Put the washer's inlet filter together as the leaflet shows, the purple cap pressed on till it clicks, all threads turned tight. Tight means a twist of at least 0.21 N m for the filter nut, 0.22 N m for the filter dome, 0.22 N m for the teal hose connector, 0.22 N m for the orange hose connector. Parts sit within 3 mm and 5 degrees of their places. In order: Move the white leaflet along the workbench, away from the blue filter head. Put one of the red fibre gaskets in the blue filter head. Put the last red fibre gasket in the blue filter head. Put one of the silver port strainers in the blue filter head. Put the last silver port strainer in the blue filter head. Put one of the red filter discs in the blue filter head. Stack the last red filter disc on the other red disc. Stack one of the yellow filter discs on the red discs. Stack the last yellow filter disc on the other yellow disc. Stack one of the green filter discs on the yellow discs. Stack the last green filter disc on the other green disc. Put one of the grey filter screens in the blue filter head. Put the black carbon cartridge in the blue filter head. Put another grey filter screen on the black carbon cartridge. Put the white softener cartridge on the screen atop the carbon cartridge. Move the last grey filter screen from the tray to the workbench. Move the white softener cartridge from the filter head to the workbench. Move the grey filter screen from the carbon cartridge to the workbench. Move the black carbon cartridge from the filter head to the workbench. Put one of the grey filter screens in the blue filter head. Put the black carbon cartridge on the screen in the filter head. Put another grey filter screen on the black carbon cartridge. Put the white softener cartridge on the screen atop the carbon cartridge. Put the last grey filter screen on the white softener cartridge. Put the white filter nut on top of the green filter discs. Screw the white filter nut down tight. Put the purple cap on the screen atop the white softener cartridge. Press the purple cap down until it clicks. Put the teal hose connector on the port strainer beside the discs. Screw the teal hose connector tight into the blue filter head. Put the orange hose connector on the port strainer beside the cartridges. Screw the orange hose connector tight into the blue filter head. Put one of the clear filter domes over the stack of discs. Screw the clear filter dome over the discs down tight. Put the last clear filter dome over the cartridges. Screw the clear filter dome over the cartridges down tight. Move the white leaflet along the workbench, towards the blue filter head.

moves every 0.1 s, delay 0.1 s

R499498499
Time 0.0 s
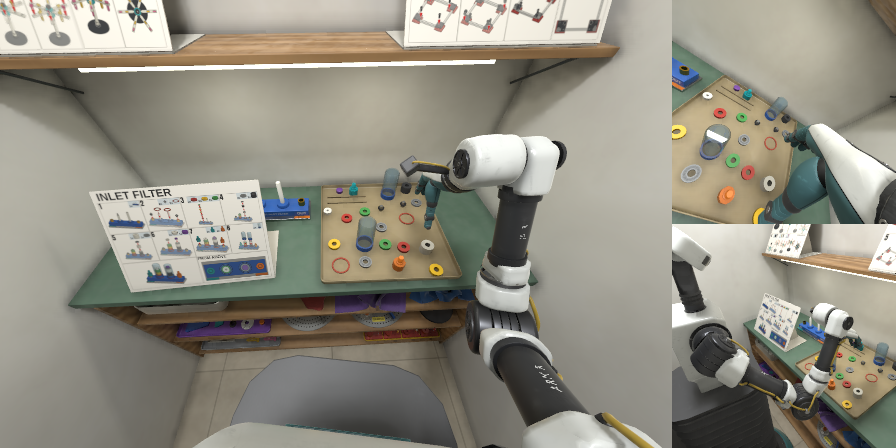C549 R550599346500600500508500600096t515488623i521606624m504606625r487607622l472604602e571612279 E505547

R499495499
R499489499e501490499
R499480499e501481497
R498472499e500474497
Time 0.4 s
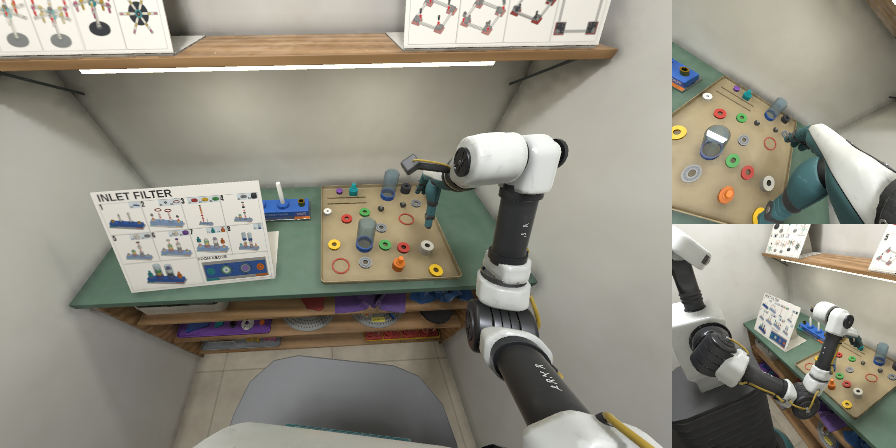C549 R550598347500600500508500600096t515488623i521606624m504606625r487607622l472604602e571612280 E505547

R498470498e500472499
R498472499e500474499
R499475500e501476498
R499478500e501477497
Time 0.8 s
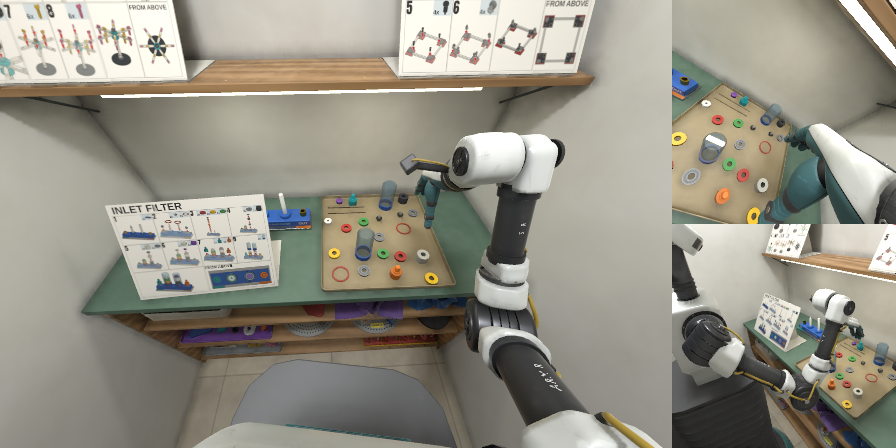C548 R551597349500600500508500600096t515488623i521606624m504606625r487607622l472604602e571611282 E505547

R499478499e501478496
R498481499e501480494
R498488499e501486493
hold
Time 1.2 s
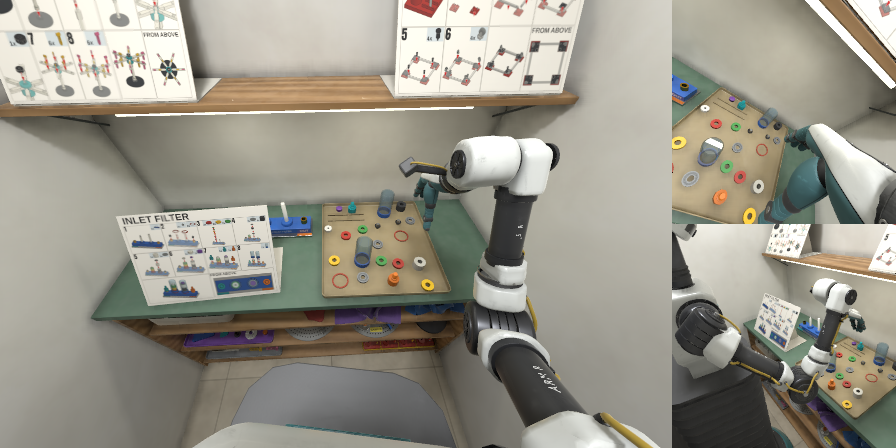C547 R551599350500600500508500600096t515488623i521606624m504606625r487607622l472604602e571613282 E505547

hold
hold
hold
hold
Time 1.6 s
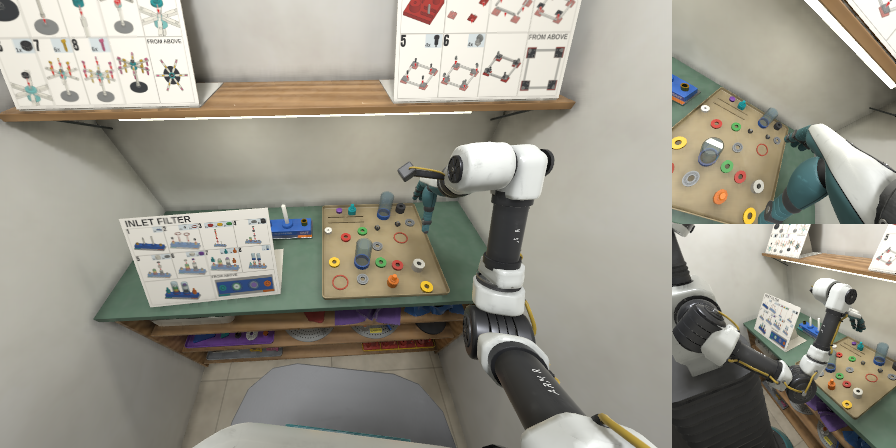C547 R551601350500600500508500600096t515488623i521606624m504606625r487607622l472604602e570613281 E505547

hold
hold
R496498499501500501500
R494500499501499503500
R491501499502498505500
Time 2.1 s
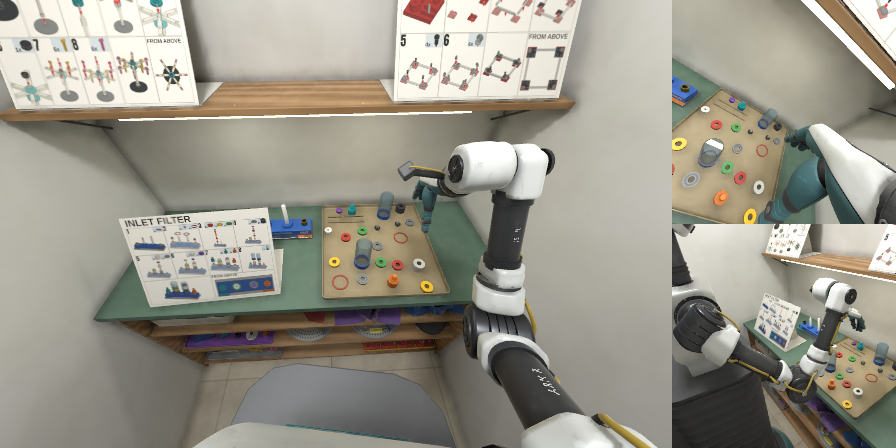C547 R550601350498600501507499600096t515488623i521606624m504606625r487607622l472604602e570613281 E505547

R489502499502498506500
R486502498502498508500
R483502498502498510500
R480502497503498512500
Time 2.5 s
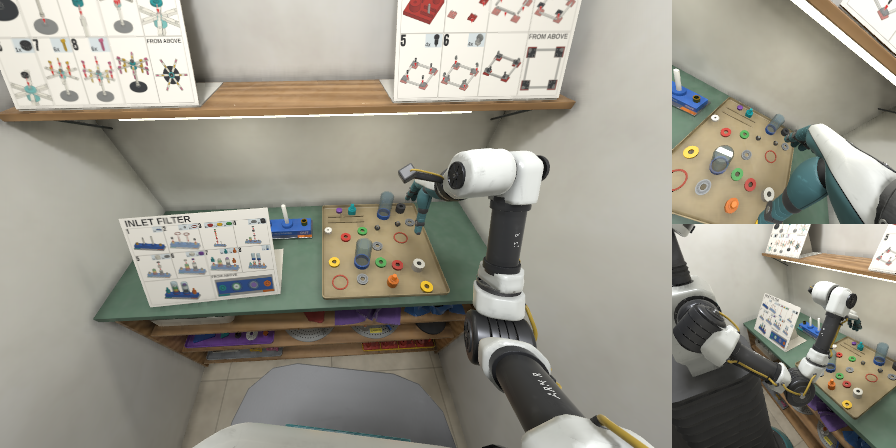C547 R544602350487599503505497600096t515488623i521606624m504606625r487607622l472604602e571615278 E505547

R478502496503497514500
R476501494502497516500
R474500493501497519500
R473498491501498522500
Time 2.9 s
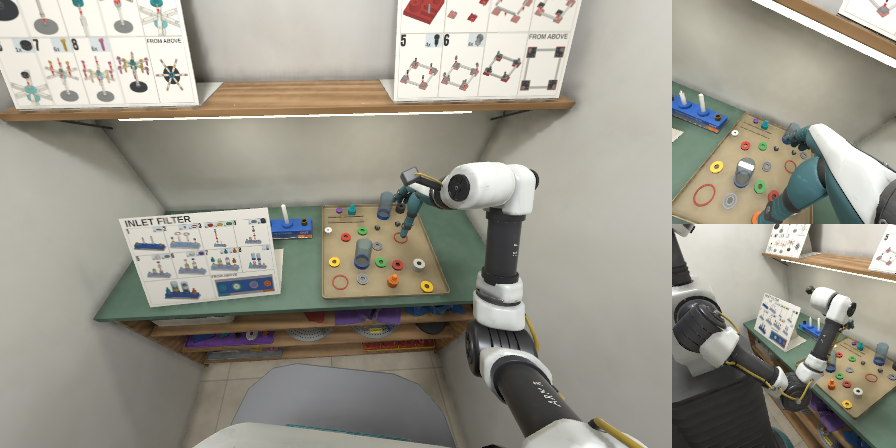C547 R535603348467594505502495600096t515488623i521606624m504606625r487607622l472604602e571618274 E505547

R472495489500498524500
R471492486499498527500
R471489484498498530500
R473485483496499532500
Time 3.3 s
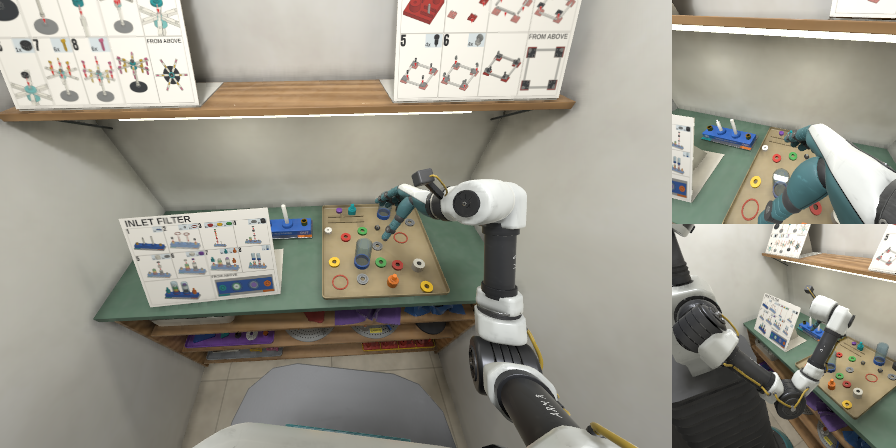C547 R524601344440580503500497600096t515488623i521606624m504606625r487607622l472604602e572621269 E505547

R476481482493499535500
R481477481491500537500
R487474481489501539500
R494470482486501540500
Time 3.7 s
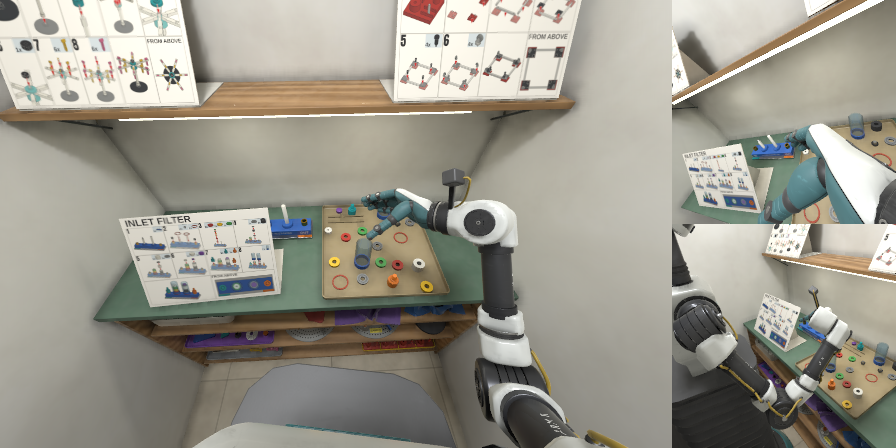C547 R515591336407537496499509600096t515488623i521606624m504606625r487607622l472604602e574626258 E505547

R501468485484501542500
R509468488482501544500
R518469492479502545500
R527471496476502547500
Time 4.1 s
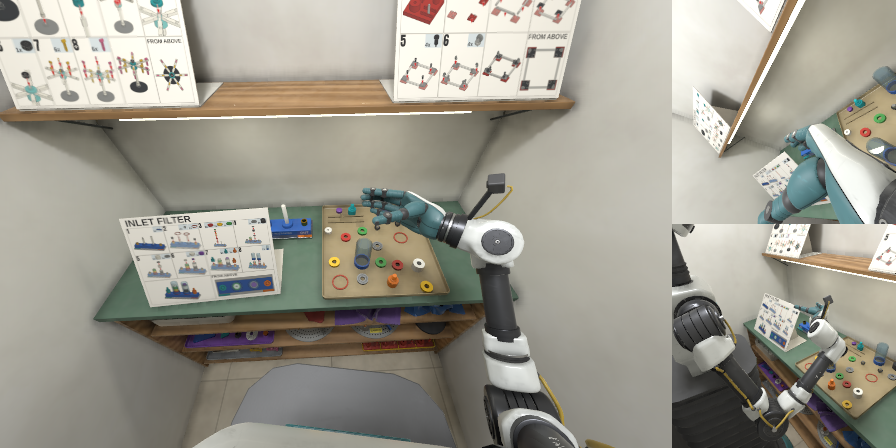C547 R518576331402479496489531595096t515488623i521606624m504606625r487607622l472604602e576629249 E505547

R536474501474502548500
R544476506473502551500
R552473510473502554500
R555469512475502556500
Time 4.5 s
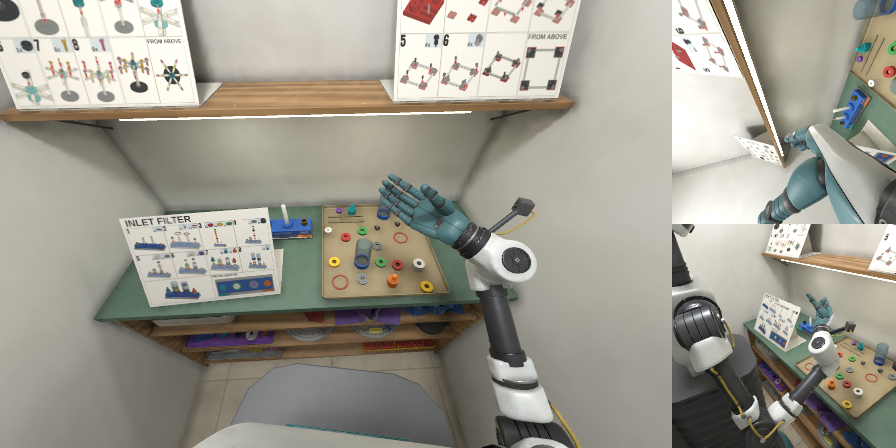C547 R536564334436425517464548580096t515488623i521606624m504606625r487607622l472604602e577630239 E505547

R556470512477501556500
R555478512478499556500
R554488511479497556500
R551500511479495556500
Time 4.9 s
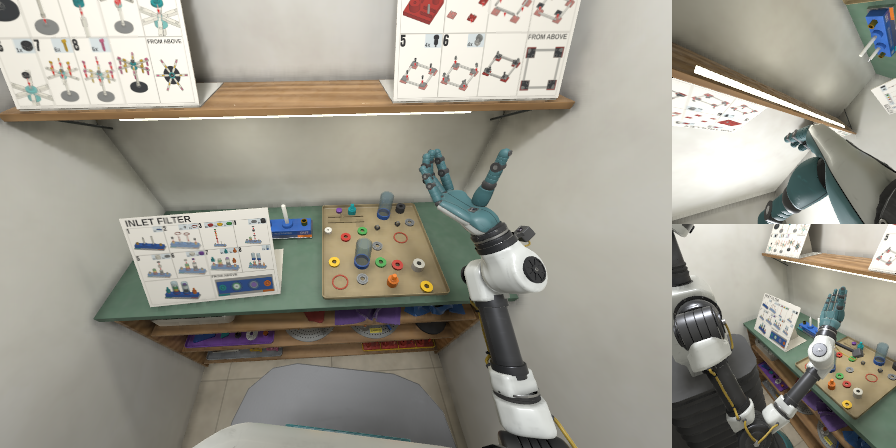C547 R558555340493409541435536567096t515488623i521606624m504606625r487607622l472604602e576631236 E505547

R547510511480494556500
R541518510481493555500
R533525509482493554500
R526532508482494552500
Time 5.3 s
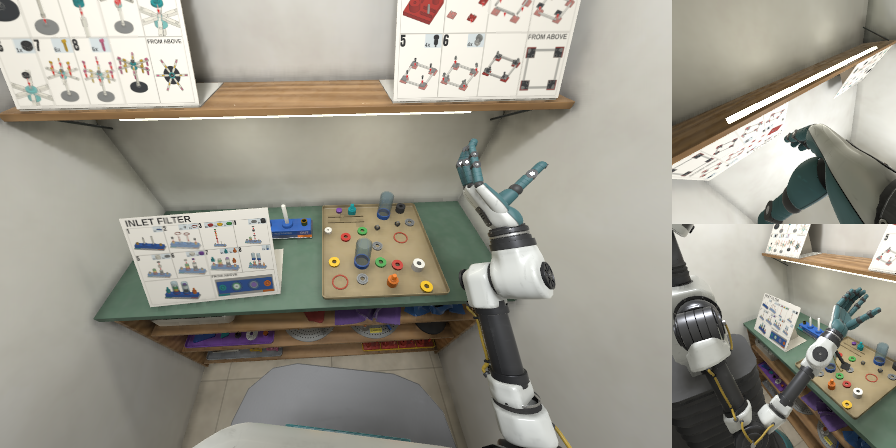C547 R579562345546441566416496555096t515488623i521606624m504606625r487607622l472604602e575631234 E505547

R518536507483494550500
R510537505484494548500
R503539503484495547500
R497540501483496543500
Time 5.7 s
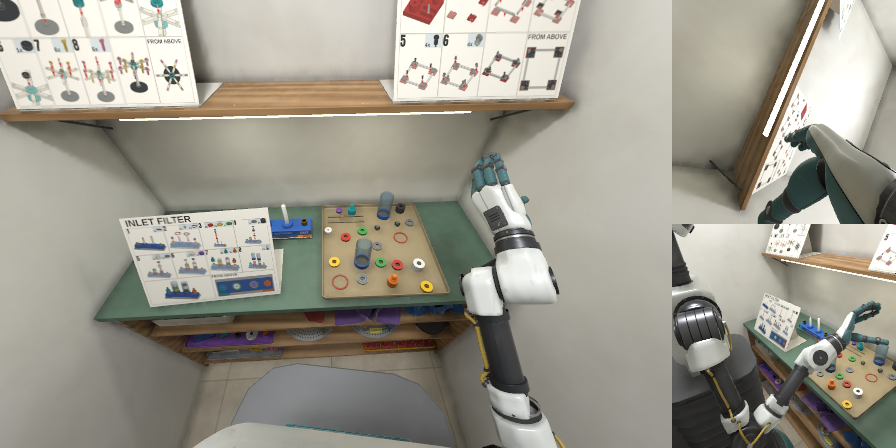C547 R587581348560504580432451554096t515488623i521606624m504606625r487607622l472604602e573632231 E505547

R493542499483496541500
R490544497482497538500
R487545495482497534500
R485545493481498531500
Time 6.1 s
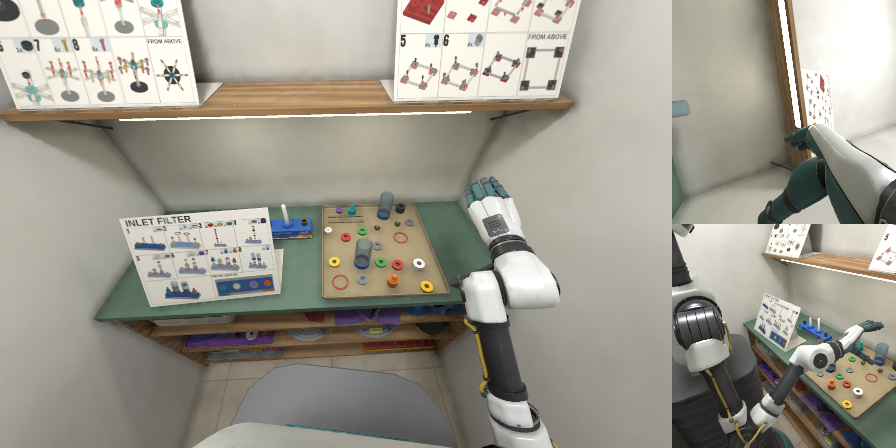C547 R584598347545547576456437564096t515488623i521606624m504606625r487607622l472604602e572633230 E505547

R484543491481499528500
R483539490482499525500
R483534489484499522500
R484530488485499519500
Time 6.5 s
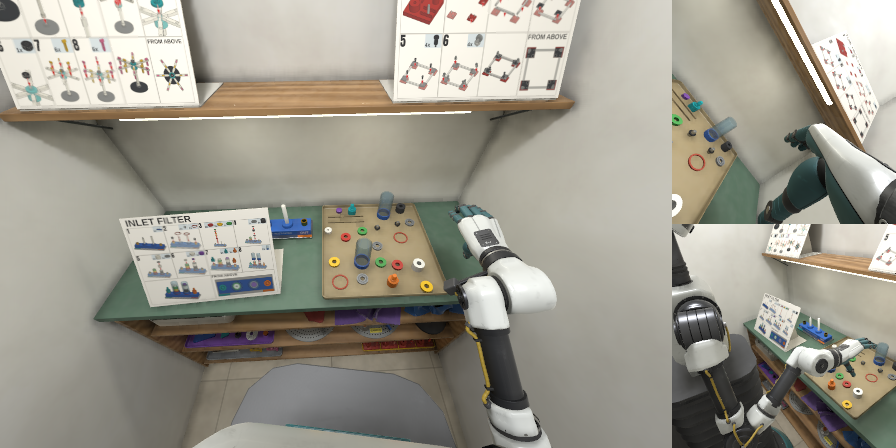C547 R576618342517579559479444580096t515488623i521606624m504606625r487607622l472604602e572633226 E505547

R485525488486500516500
R487520489488500514500
R488515491491500511500
R491511493493500508500
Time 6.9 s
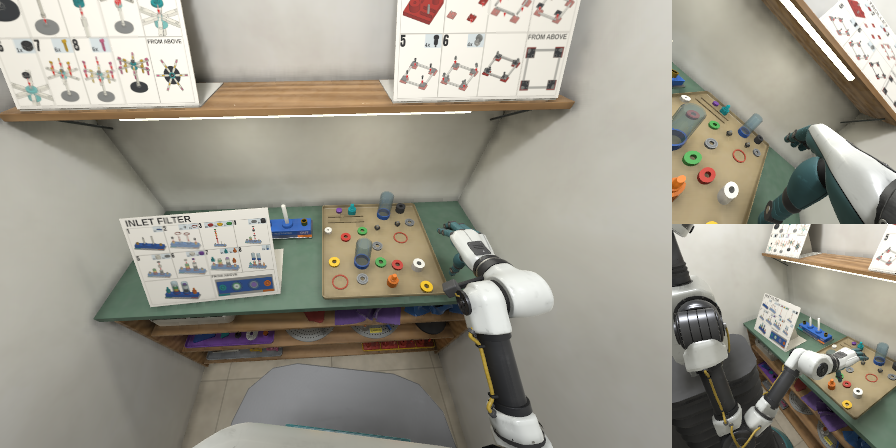C547 R571627337501589545489455589096t515488623i521606624m504606625r487607622l472604602e573632224 E505547

R493507495495500505500
R495504498497500503500
hold
hold
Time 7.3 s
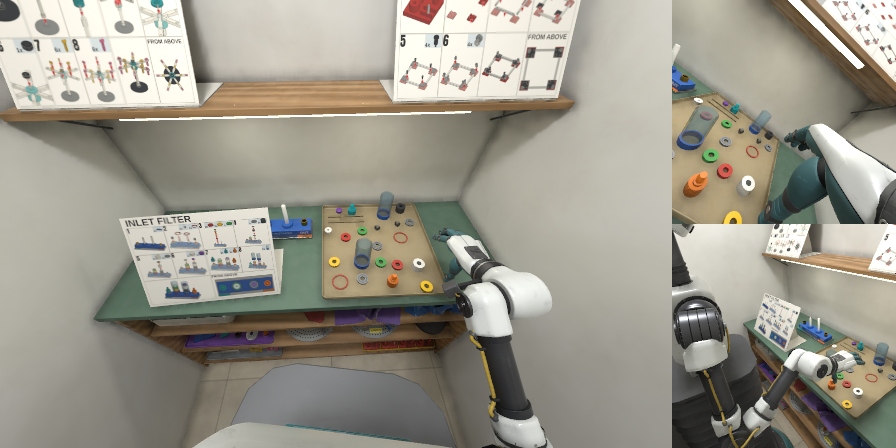C547 R569630336496591541492459591096t515488623i521606624m504606625r487607622l472604602e572633224 E505547

R499498500
hold
hold
Rm500498500
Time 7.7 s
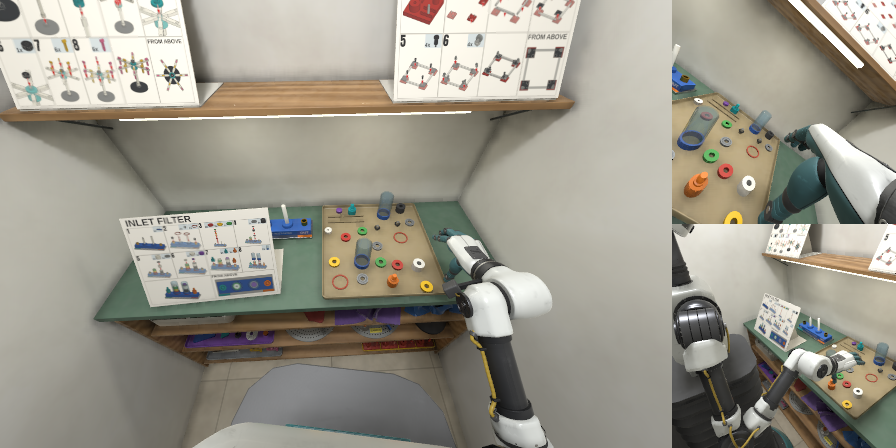C547 R569630336496591541492459591096t515488623i521606624m504606625r487607622l472604602e573632224 E505547

Ri498500500m500481499r500489501l500498501
Ri496500500m500456485r500458494l502476507
Ri495500500m502445462r502437467l506446496
Rm502460457r503450448l507439468
Ri498500500m502483470l505462455
